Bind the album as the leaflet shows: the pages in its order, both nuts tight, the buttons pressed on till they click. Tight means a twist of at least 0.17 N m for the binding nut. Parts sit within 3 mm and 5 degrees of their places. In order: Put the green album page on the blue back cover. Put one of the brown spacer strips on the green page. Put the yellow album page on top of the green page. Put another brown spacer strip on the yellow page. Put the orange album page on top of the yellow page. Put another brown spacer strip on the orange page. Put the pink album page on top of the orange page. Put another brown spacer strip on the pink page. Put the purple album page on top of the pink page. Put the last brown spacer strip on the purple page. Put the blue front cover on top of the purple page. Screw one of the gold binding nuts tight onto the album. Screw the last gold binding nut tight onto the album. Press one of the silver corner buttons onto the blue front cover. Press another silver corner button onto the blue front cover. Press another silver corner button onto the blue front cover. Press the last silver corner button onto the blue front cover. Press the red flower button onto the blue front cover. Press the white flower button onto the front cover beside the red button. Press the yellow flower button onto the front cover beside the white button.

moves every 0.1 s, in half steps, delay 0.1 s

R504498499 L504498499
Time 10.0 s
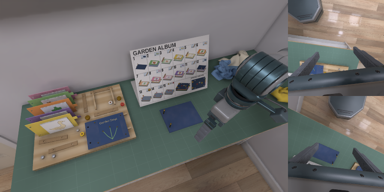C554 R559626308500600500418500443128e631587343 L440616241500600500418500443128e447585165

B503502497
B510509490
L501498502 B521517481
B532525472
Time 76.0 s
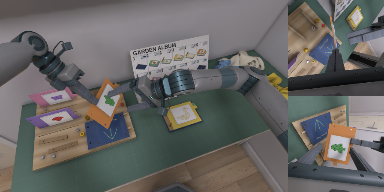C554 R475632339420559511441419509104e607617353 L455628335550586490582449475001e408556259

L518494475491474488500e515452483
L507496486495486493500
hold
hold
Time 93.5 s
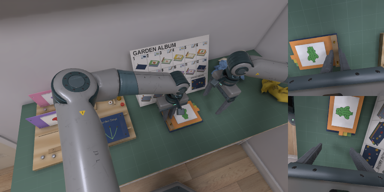C554 R586664357500600500469500595104e668607338 L531675343501600499405500469019e458579310

L499510498
hold
hold
hold
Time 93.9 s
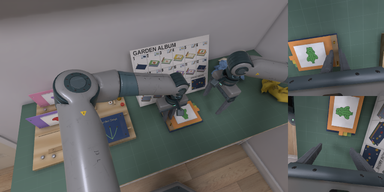C554 R586664357500600500469500595104e668607338 L531677343500600499405500469019e458580311

hold
hold
L499500498500500500515
L499500498500500500508
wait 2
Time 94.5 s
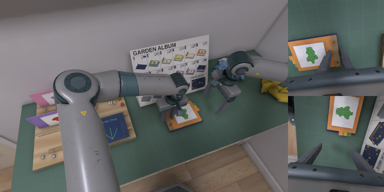C554 R586664357500600500469500595104e668607338 L531677343500600499405500469032e458580311

L497488497
L497470497
L499448498e498470494
L499428498e499456492
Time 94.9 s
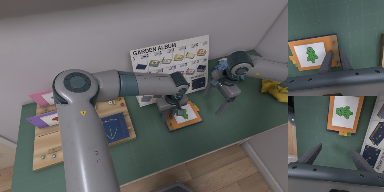C554 R586664357500600500469500595104e668607338 L531676343500600499405500469027e457580310

L499424498e498454490
L499432498e498460490
L499452496
hold
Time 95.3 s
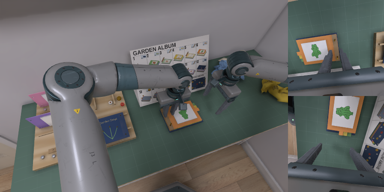C554 R586664357500600500469500595104e668607338 L531665343500600499405500469027e457572309

L499488498
hold
hold
hold
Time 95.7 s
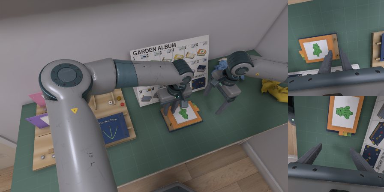C554 R586664357500600500469500595104e668607338 L531662343500600499405500469027e457570308

B500501500
B502508500
B505519500
B506525499
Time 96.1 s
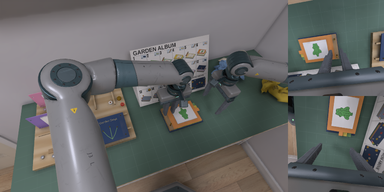C554 R585664357499600500469500595104e667607338 L530662343500600499405500469027e456570308

L490500497499500498500 B505520500
hold
hold
hold
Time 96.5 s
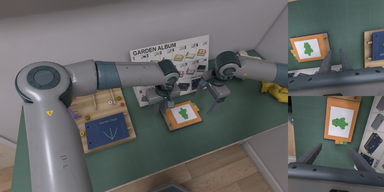C554 R576664356500600500469500595104e659607337 L521662342501600499405501469027e448570308

hold
hold
R492496497
hold
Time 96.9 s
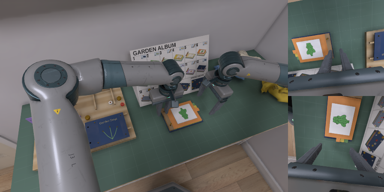C554 R578664356500600500469500595104e660607337 L523662342500600499405500470027e449570308

hold
hold
L478494500500494500500
L450490505500486500500
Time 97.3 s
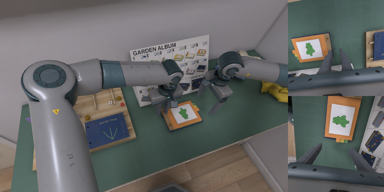C554 R578664356500600500469500595104e660607337 L523662342500600499405500470027e448570308

L409484510502472499500
L379478516502462499500
L355472519502454499500e404486444
L341470523501450502500e403484435
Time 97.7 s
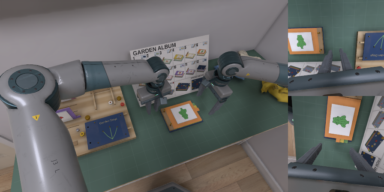C554 R578664356500600500469500595104e660607337 L508659344501600499411501455027e439570303

L335468523501448502500e406486432
L333470524501446502500e412492432
L333468524503446501500e419494431
L332470522503446501500e429496436
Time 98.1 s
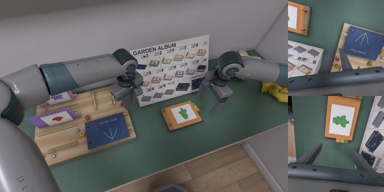C554 R578664356500600500469500595104e660607337 L482655349501600500428501431027e423567292

L334468521503448501500e437498439
L332470522503446501500e445500444
L333468524503446501500e452506450
L333470524501446502500e461506457
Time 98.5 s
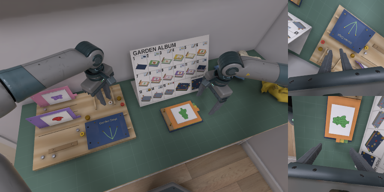C554 R578664356500600500469500595104e660607337 L454650353501600502452502412027e412566281

R499498498 L332472522501448502500e470508467
L332476522501448502500e477510475
L332482522503446501500e483514483
L333488524503446501500e491516493
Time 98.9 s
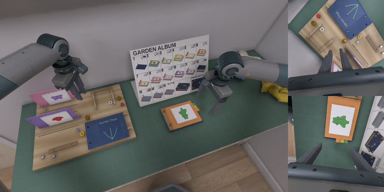C554 R578664356500600500469500595104e660607337 L427645357500600502480502402027e405567274

L331492525503446501500
L333494524503448501500
L341494523503450503500
L357494521503454503500
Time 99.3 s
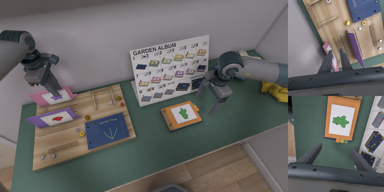C554 R577664356500600500469500595104e660607337 L399644361500600502511502401027e404570273

L392496515503464503500
L426496510503476503500
L462496507
L486496501501494502500
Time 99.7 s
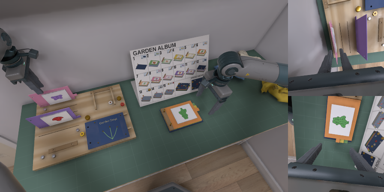C554 R577664356500600500469500595104e660607337 L382644364500600504530504405027e406575278

L497498499
hold
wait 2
L501498497
L501500497
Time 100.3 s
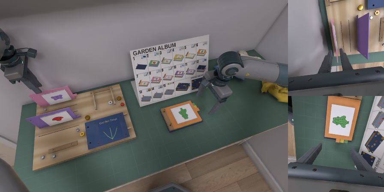C554 R577664356500600500469500595104e660607337 L380644364499600504532504405027e407576279

L501516497
L501534497e504518509
L501546497e503522507
L499544498
L501530497
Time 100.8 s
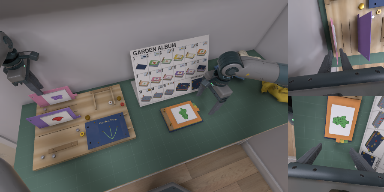C554 R578664356500600500469500595104e660607337 L380648364499600504532504405027e407577280

hold
hold
hold
hold
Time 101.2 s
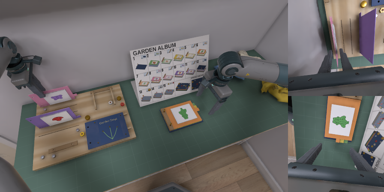C554 R577664356500600500469500595104e660607337 L380652364499600504532504405027e407579280

L501498497501502502473
hold
hold
L501498497500500500500
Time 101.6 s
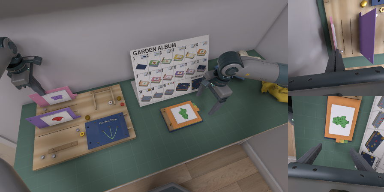C554 R577664356500600500469500595104e660607337 L380652364498600504531504405001e406579279

L501498497
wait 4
L503498497
hold
hold
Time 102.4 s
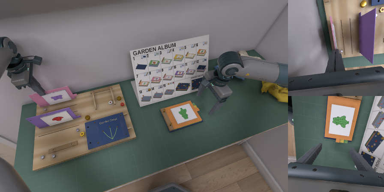C554 R577664356500600500469500595104e660607337 L380652364498600504531504405001e406579280

L503498497
hold
hold
L503470497
L503442497
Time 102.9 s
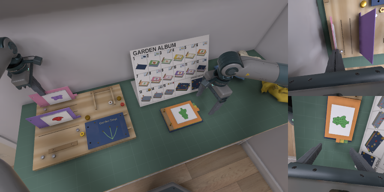C554 R577664356500600500469500595104e660607337 L381652364498600504531504405001e406579279

L503410497
L503394497
L501386497
L503386497e535454523
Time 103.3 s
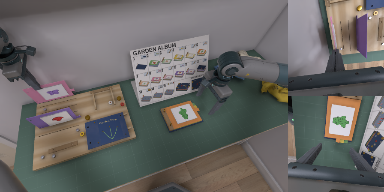C554 R578664356500600500469500595104e660607337 L381639364498600504531504405001e407574279

L505396491500502500500e529454514
L510410483502508499500e515454500
L513436478503522497500e499470487
L514460477503538497500
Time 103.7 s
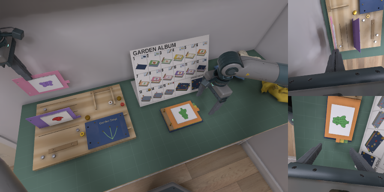C554 R578664356500600500469500595104e660607337 L382622363499600505529505404001e410566280

L514478477504548494500
L516488476504554494500
L517492474506554493500
L520494470506556493500
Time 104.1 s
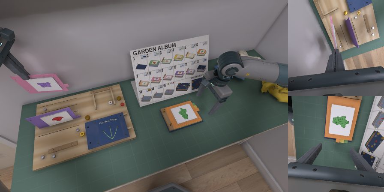C554 R577664356500600500469500595104e660607337 L384619359503600506503506400001e407563274

L520496468506556493500
L522498468504556494500
L520498468504554494500e482506477
L522498470504554494500e485504478
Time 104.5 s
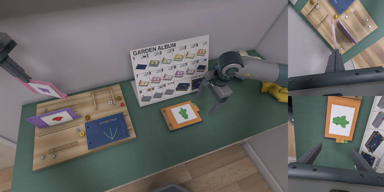C554 R577664356500600500469500595104e660607337 L387618355508599508471510405001e402564268

L522498468506554493500e484504481
L522498468506554493500
L521498466506554493500
L522498468506556493500
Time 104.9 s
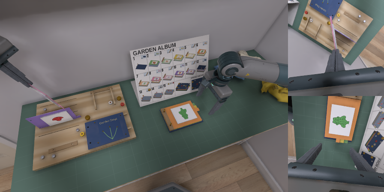C554 R577664356500600500469500595104e660607337 L390619350514599507444514418001e399564263

L522498468504556494500
L522498468504556494500
L520496468504554494500
L518498469504554494500
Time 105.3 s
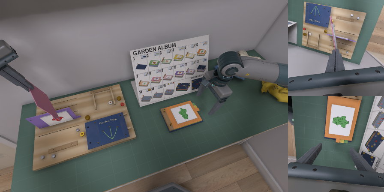C554 R577664356500600500469500595104e660607337 L393619345519598505422518440001e396566259

L517496472504554494500e499504498
L517498472504554494500
L518496469506554493500
L521498466506552493500
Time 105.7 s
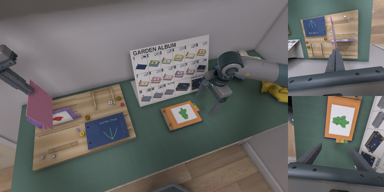C554 R577664356500600500469500595104e660607337 L396618341523597501408522467001e395567257

L524500458508550493500
L527500455508550493500
L524502458512550493500
L522500468514552492500e488510475
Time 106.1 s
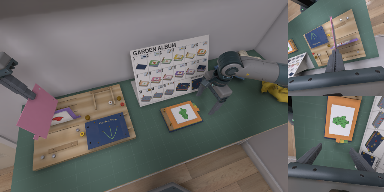C554 R577664356500600500469500595104e660607337 L400619334527596498404527496001e392569253

L517502474516552491500
L516502476516552491500
L517502474516552491500
L517502472516552491500
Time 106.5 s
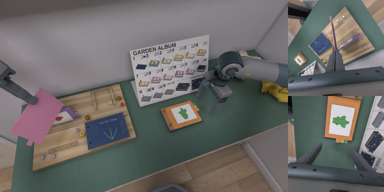C554 R577664356500600500469500595104e660607337 L402619330530595498408530526001e390571248

L519502471518552491500
L520502468518552491500
L520504468519552493500
L520502468517552493500e492514480
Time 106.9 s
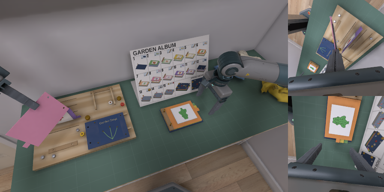C554 R577664356500600500469500595104e660607337 L405620326534594498422530555001e388574244

L520504468517552493500e493510481
L522502468516552491500
L520502468516552491500
L520504468516552491500
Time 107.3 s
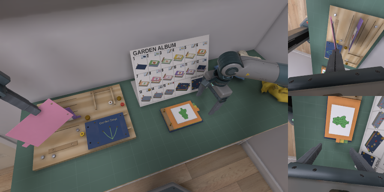C554 R577664356500600500469500595104e660607337 L408621321537593496443526578001e386577240

L518504469518552491500
L518504469519552493500
L519502471519552493500
L519502471517552493500
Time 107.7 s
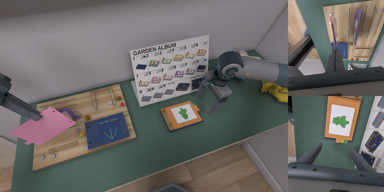C554 R577664356500600500469500595104e660607337 L411622316540591494470519593001e385579237

L519502471516552491500e498508494
L518504469518552491500e497504486
L519504467520550490500e494510481
R497498499 L523504465522550491500e494512479
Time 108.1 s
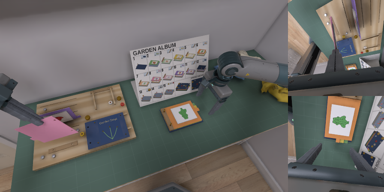C554 R577664356500600500469500595104e660607337 L414623312542590491500510599001e384581235

R481492495504494505500 L533504476522548491500
R457488494508488510500 L541504490522548491500
R418476488516476517500 L543504504524548490500
R382468485520468524500 L539504512526548490500
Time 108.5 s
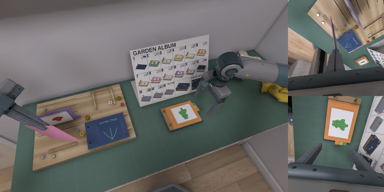C554 R573663355497600502466497594104e659607338 L419624308544589491527497596001e383583232

R350460480525460531500 L537504517529546491500
R345456478525458531500 L533502519529544491500
R385466482519468525500 L527500513521532494500
R437480489 L516498507
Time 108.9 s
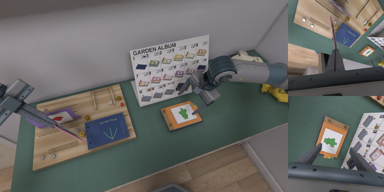C554 R550657353480597513449478583104e649608343 L424625311546588493550481584001e383585234

L509498501504506499500
hold
R501498497
hold
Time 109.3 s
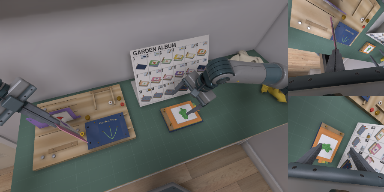C554 R545655352475596515445474580104e645609345 L426625312547588493554478581001e383586234

R472490494505492507500e483496507 L509498505506508498500
R419476487515478516500e458498519 L521500515514522497500
R368462482524464527500 L535500527521536494500
R337454475528456532500 L543502532527542491500
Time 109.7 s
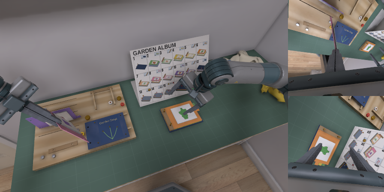C554 R538653351470594517442468575104e643608346 L427625313548588493559474576001e383586235

R329450472529452536500 L548504535529546491500e510508541
R328446470529452536500 L550504534529546491500e510506537
R328446470530452537500 L553502535529546491500
R328444468530452537500 L552502533529546491500
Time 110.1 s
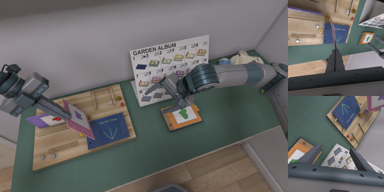C554 R510646347448583520433446551104e628610351 L435626319550586494574460554001e385587241

R330444469528452538500 L553502535530546490500
R332444468528454538500 L552502533530546490500
R353450471527460535500e416526501 L552502533529546491500
R382460474522468528500e431516500 L552502533529546491500
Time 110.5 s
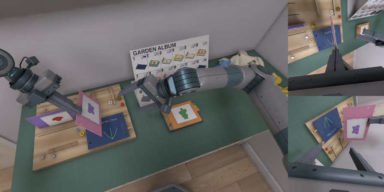C554 R482637342428568515436427523104e611615353 L443627325554584495582449525001e387590247

R417470481516476519500e452508500 L549502532527544491500
R448480489510484513500 L544502530525540492500
R472488494506490509500 L534502521519530493500
R488492496 L522500513
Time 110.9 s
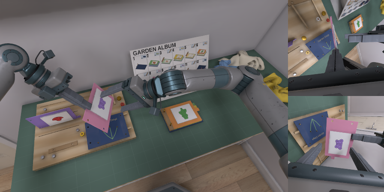C554 R468633339420559511442419508104e601616353 L450628330556583493583444496001e389592255

L510498504506506498500
hold
hold
hold
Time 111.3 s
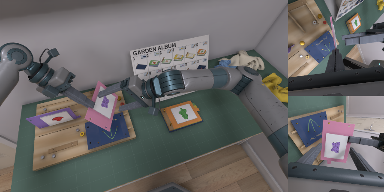C554 R467632339419558510443418507104e601617353 L452628332557582493581443490001e390593257

hold
hold
R506498498 L504498499
R506498500
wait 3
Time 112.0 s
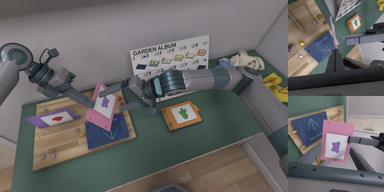C554 R468632339419558510443418507104e601617353 L452628332557582493581443491001e390593257

hold
R487508501500500500497
R475518502
R467526503
R467524504501500502500 L502498499
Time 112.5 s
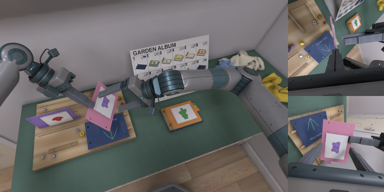C554 R466634339419558510443418507101e600618353 L452628332557582493581443491001e390593257

R475518503
R482512503
R492506501
R496502500
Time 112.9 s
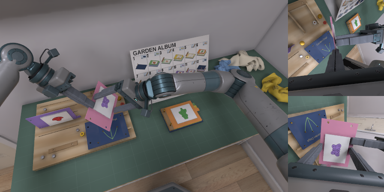C554 R461637340419557510443418507101e596620352 L452628332557582493581443491001e390593257

hold
hold
R501498497500500500469
hold
